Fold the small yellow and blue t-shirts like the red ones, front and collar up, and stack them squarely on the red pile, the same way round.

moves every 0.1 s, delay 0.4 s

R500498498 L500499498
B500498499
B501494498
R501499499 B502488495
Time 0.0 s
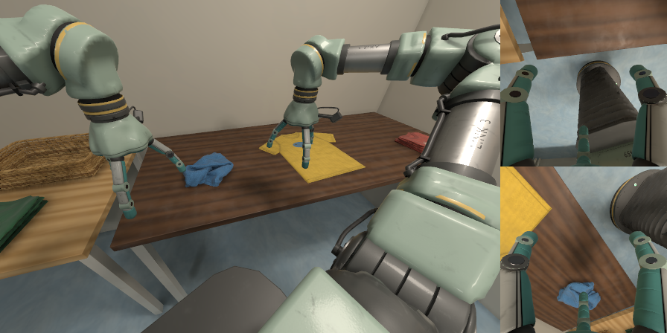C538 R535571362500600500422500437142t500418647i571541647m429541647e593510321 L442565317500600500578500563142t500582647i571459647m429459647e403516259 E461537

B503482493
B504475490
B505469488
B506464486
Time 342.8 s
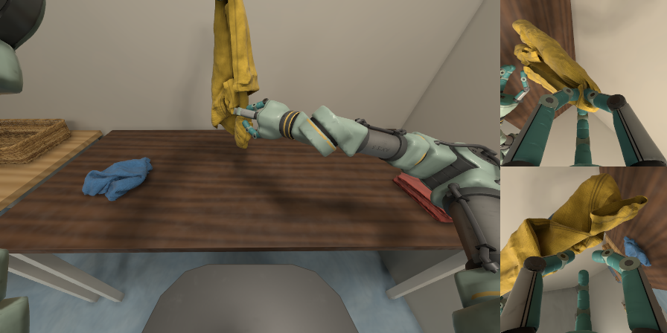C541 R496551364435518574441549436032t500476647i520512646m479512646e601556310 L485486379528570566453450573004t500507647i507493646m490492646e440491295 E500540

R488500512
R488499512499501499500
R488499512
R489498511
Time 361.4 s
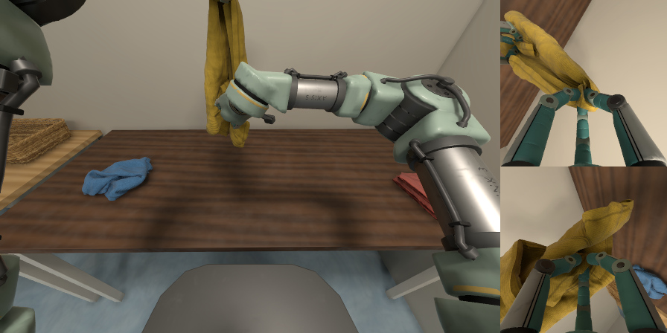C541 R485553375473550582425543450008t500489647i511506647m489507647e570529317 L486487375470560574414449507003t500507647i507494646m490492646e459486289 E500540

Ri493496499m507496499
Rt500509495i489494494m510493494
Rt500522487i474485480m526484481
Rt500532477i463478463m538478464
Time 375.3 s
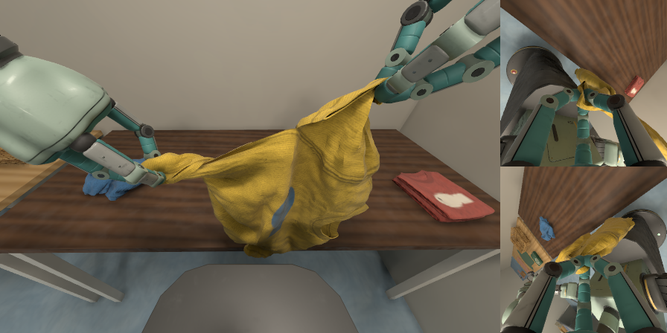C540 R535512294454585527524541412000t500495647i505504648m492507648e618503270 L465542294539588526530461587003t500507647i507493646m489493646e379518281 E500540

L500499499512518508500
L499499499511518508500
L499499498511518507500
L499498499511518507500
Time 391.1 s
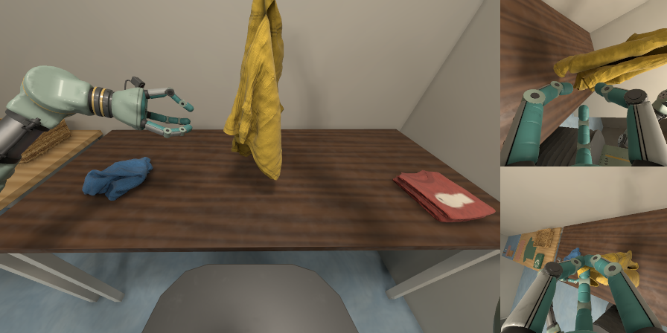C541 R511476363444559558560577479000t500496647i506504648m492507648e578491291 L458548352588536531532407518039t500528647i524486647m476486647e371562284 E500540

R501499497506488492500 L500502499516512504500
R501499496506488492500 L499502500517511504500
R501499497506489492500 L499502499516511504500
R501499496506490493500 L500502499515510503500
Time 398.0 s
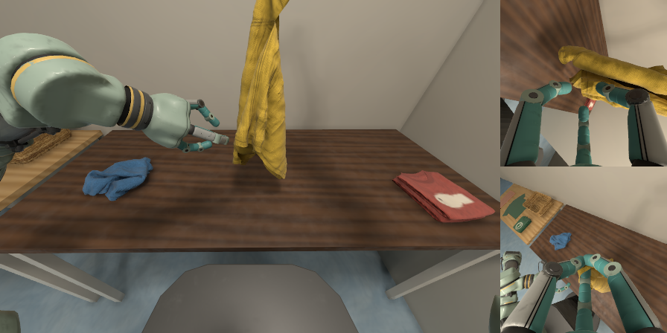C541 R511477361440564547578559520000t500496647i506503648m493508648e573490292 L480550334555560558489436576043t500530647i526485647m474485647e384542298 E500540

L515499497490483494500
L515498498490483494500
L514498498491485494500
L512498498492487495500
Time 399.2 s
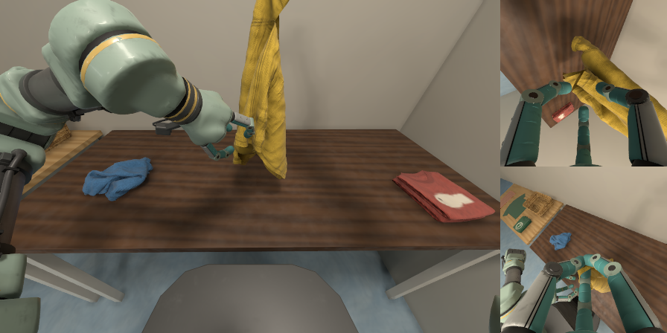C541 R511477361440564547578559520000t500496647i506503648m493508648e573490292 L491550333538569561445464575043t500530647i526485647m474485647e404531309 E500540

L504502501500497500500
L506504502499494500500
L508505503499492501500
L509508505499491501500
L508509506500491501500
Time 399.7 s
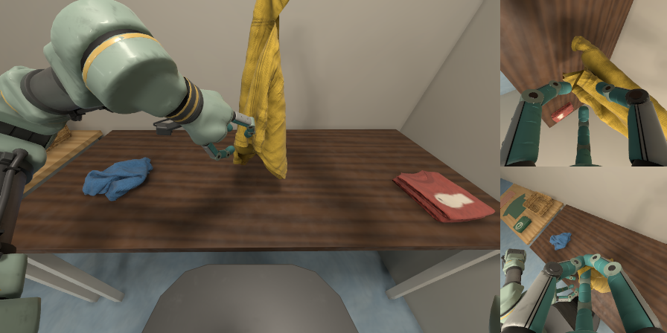C541 R511477361440564547578559520000t500496647i506503648m493508648e573490292 L492550333537569561444464575043t500530647i526485647m474485647e405531309 E500540

L507510508499491501500
L506509509499493500500
L505508508499494500500
L503507507499496500500
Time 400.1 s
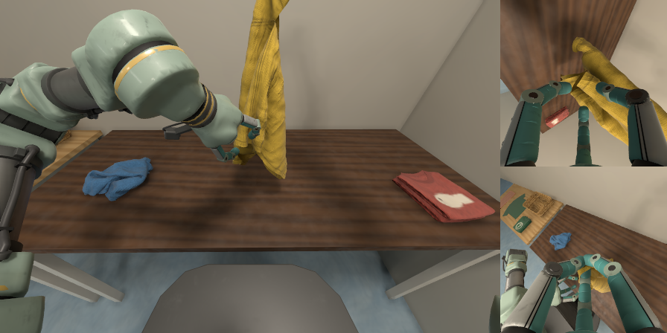C541 R511477361440564547578559520000t500496647i506503648m493508648e573490292 L494553335531571564437465569043t500530647i526485647m474485647e410529311 E500540

L502505505500497501500
L501503504500498500500
hold
hold
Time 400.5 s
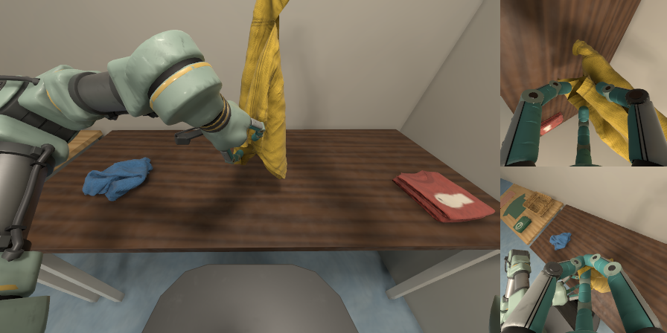C541 R511477361440564547578559520000t500496647i506503648m493508648e573490292 L496556338526571565433465565043t500530647i526485647m474485647e413529313 E500540

L500499499500500500500
hold
hold
Lt500494500i496502500m504502500
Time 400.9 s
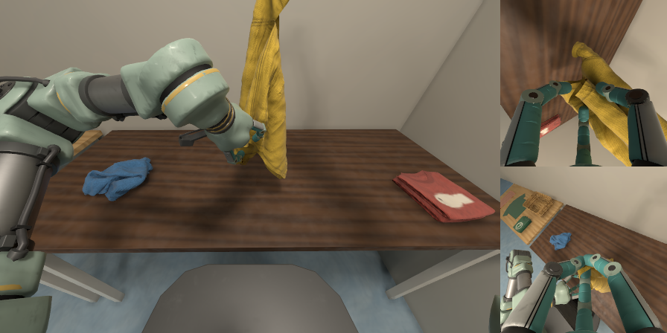C541 R511477361440564547578559520000t500496647i506503648m493508648e573490292 L496558340524572565431465564043t500530647i526485647m474485647e415529313 E500540

hold
L501499499t500494500i496502500m504502500
Lt500494500i496502500m504503500
Lt500495500i496502500m504503500
Lt500494500i496503500m504503500
Lt500495500i496503500m505502500
Lt500495500i496503500m505502500
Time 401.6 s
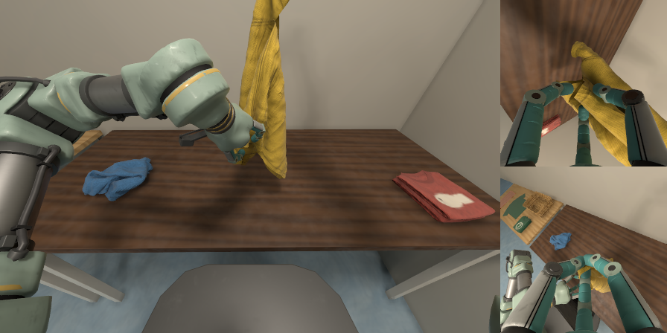C541 R511477361440564547578559520000t500496647i506503648m493508648e573490292 L496558340524572565431465564033t500523647i522487647m478487647e415529313 E500540

Lt500495500i495502500m505502500
Lt500495500i495502500m505503500
Lt500494500i495502500m505503500
Lt500494500i495503500m505503500
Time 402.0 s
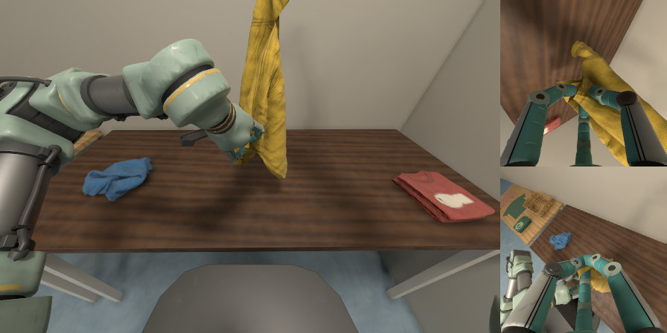C541 R511477361440564547578559520000t500496647i506503648m493508648e573490292 L496558340524572565431465564021t500516647i517490647m483490647e415529313 E500540

Lt500494500i495503500m505503500
Lt500494500i495503500m505503500
Lt500493499i495503499m506504499
Lt500493498i494504499m507505498
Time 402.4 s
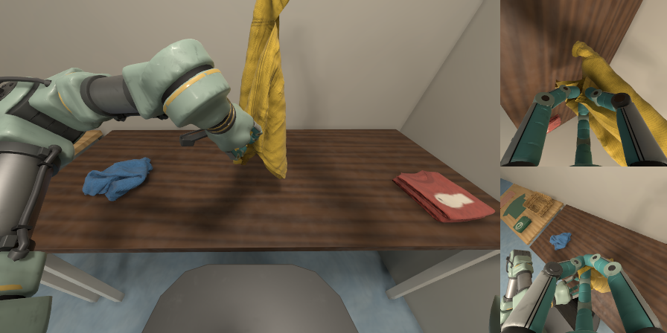C541 R511477361440564547578559520000t500496647i506503648m493508648e573490292 L496558340524572565431465564008t500510647i512493647m489493647e415529313 E500540

Lt500497498i493505499m503503498
Lt500494497i496503498m505504497
Lt500482490i481511487m520513487
Lt500470481i469518472m533520472
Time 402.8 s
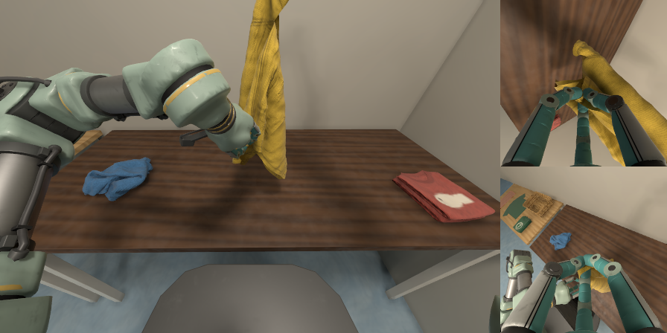C541 R511477361440564547578559520000t500496647i506503648m493508648e573490292 L496558340524572565431465564003t500507649i509494648m491493649e415529313 E500540

Lt500464472i461523459m541525458
hold
hold
Lm540525459
L500499500
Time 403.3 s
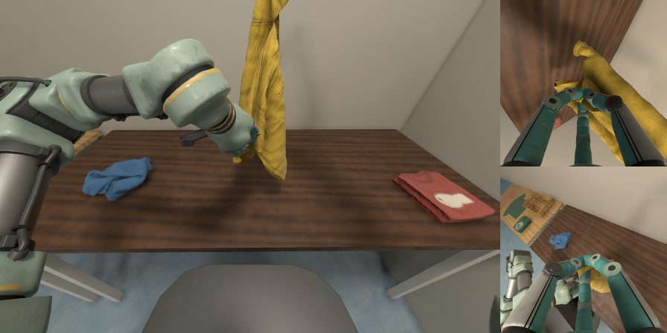C541 R511477361440564547578559520000t500496647i506503648m493508648e573490292 L496558340524572565431465564001t500505648i507494648m492493648e415529313 E500540

hold
L501499500
hold
hold
L501498500
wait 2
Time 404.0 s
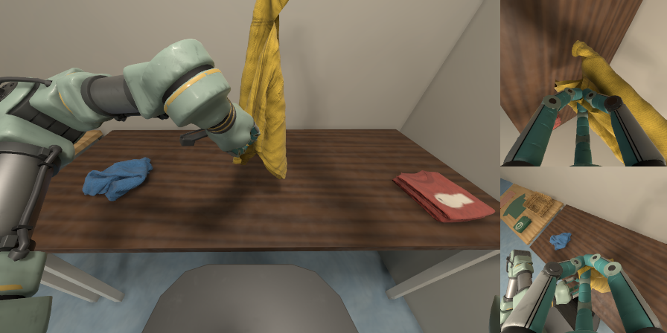C541 R511477361440564547578559520000t500496647i506503648m493508648e573490292 L496558340524572565431465564001t500505648i507494648m492493648e415529314 E500540

L501499499
hold
L501499500
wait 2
L501499500
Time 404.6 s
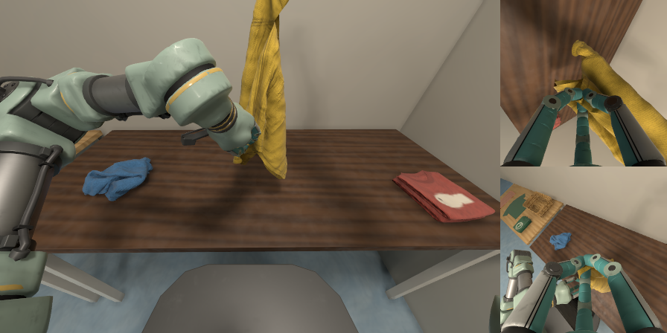C541 R511477361440564547578559520000t500496647i506503648m493508648e573490292 L497558341524572565431465564001t500505648i507494648m492493648e416529314 E500540

hold
hold
hold
hold
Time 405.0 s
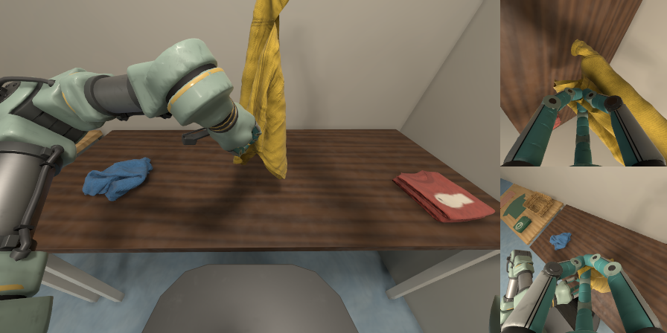C541 R511477361440564547578559520000t500496647i506503648m493508648e573490292 L497558341524572565431465564001t500505648i507494648m492493648e416529314 E500540

R502499498499502501500 L496496499500501501500
R506499498497505502500 L491494501499503502500
R510499497495509504500 L485491502498505504500
R512499496492512506500 L480489503498506505500
R514500495491514507500 L477485503498508506500
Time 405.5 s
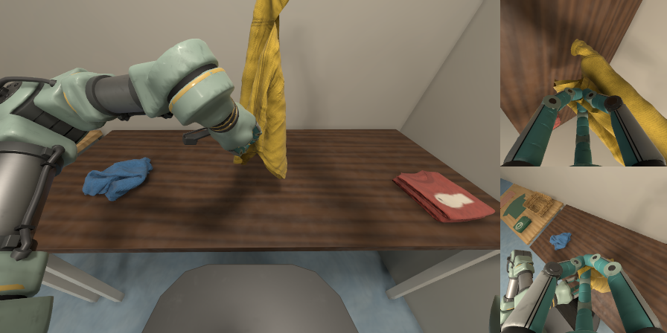C541 R511477361440564547578559519000t500496647i506503648m493508648e573490292 L497558341524572565431465564001t500505648i507494648m492493648e416529314 E500540

R516501494490515508500 L476483503498509507500
R517502493489516508500 L476481502498509508500
R517502492489516509500 L477481501498509508500
R516502491489516508500 L478480500497509507500
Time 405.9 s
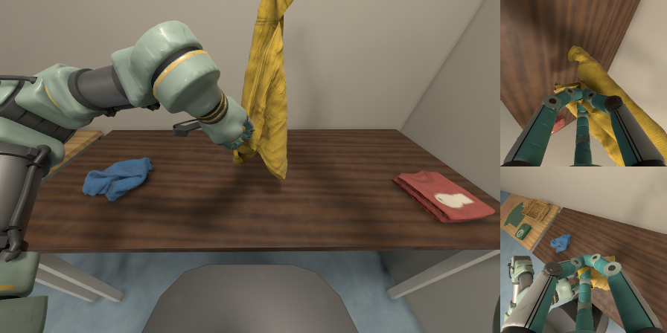C541 R515477360442565550576565505000t500496647i506503648m492508648e576490291 L491555342524575562438463569001t500505648i507494648m492493648e410528311 E500540

R516502490489516508500 L478479500497509507500
R516502490489516508500 L479478500498509507500
R515503489489516508500 L480478499498510508500
R516504488490515508500 L481476498499513509500
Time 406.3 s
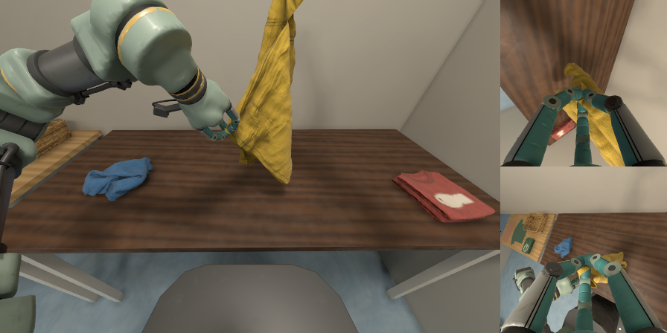C541 R521478358445565552568571482000t500496647i506503648m493508648e582491289 L483549343524579557450460576001t500505648i507494648m492493648e403525306 E500540

R516505487490514507500 L482474497499515511500
R516506485491514506500 L482471495500517511500
R516507482491514506500 L482469493500517512500
R516508479491514506500 L482467491500518512500
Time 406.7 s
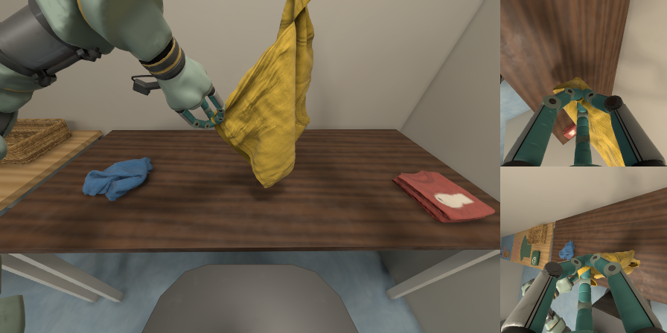C541 R527480355449567554555574461000t500496647i506503648m493508648e588491286 L476542343523582552463458583000t500505648i507494648m492493648e399520302 E500540

R516509478490514506500 L483466489500518512500
R515510476490514506500 L485467487501518512500
R514509476490514506500 L486469486501518511500
R511509474490514506500 L488473485501518511500
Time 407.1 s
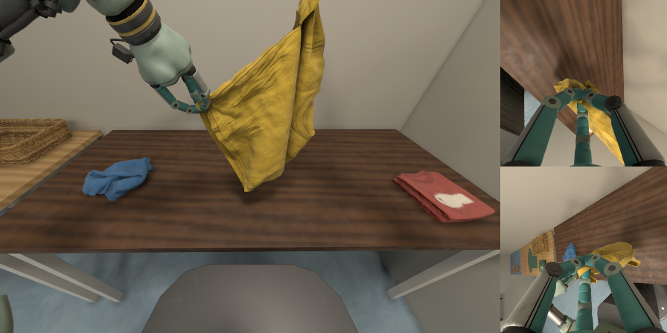C541 R532483350453569555541572445000t500496647i506503648m493508648e595492283 L470532341522585547487455588000t500505648i507494648m492493648e397513296 E500540

R509508473490513506500 L490477484500517511500
R507507469491511505500 L492483481499516510500
R506506465491508504500 L495487477498514509500
R505504459492504503500 L496491470497512506500
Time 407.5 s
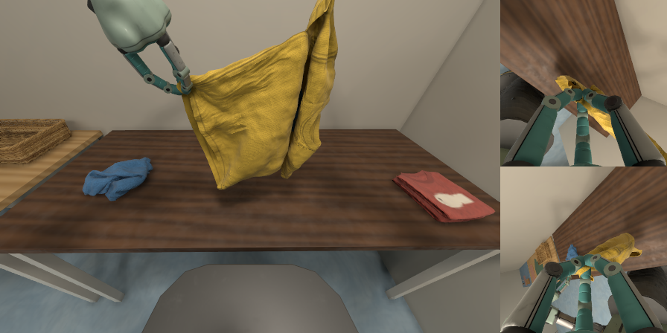C541 R537486342457572554526567431000t500496647i506503649m493508648e601493279 L464521337520588543512454588000t500505648i506493648m492493648e397505290 E500540

R503504454493501502500 L497492462497510503500
R503503451494499501500 L497494456496508501500
R502503450494498500500 L497494453496507501500
R502503451493498500500 L498496452495507501500
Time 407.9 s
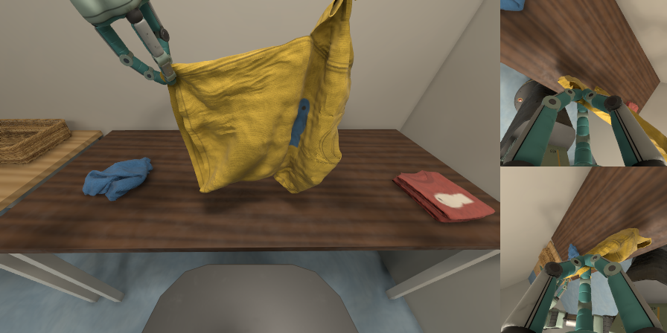C541 R540489333458575552515561422000t500496647i506503649m493508648e605494275 L462517331518590539530457585000t500505648i506493648m492493648e397501286 E500540

R501505451492498500500 L498498452495508501500
R501512455492498500500 L499503455494507501500
R500519458492497500500 L499511459494505501500
R500528465492496500500 L500523465495503501500
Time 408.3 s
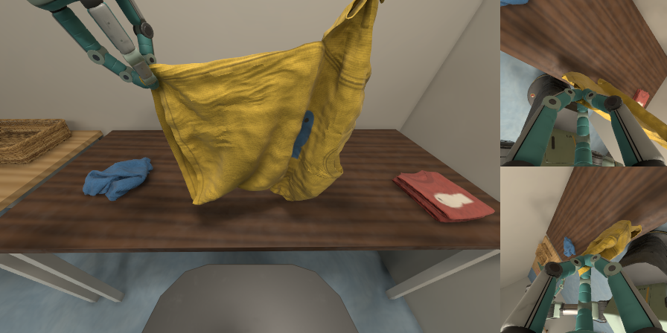C540 R541491314457578545514555418000t500496647i506503649m493508648e611494268 L461515315520592533541462583000t500505648i506493648m492493648e394498280 E500540

R500534472493496499500 L500532472495501500500
R500535480494497499500e515518501 L500536480496501500500
R500532487495497499500 L499534487496500500500
R500524492496498500500 L499527492
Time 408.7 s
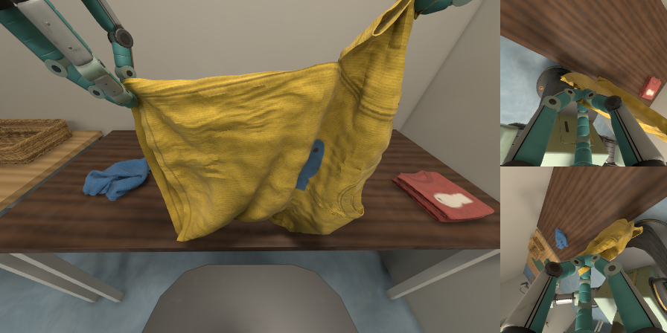C540 R541497300456582536517547414000t500496647i506503649m493508648e615497266 L461519300520594526547468582000t500505648i506493648m492493648e391500279 E500540

R500517496 L500519495
L500510497
R499503498 L500504498499501500500
hold
